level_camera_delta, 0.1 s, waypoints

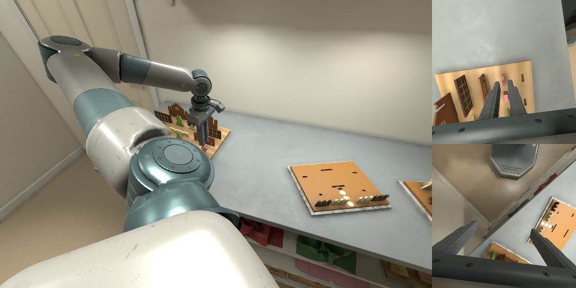R 520 304 87, 0 100 0, -36 0 93, 128. L -55 511 563, 0 100 0, -45 0 -89, 18. Base. Head 69 43. Camera 604, 0 68 73, 100 0 0

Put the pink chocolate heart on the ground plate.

R500500500500500500500 L501512501499499500500 B500500500 E496500
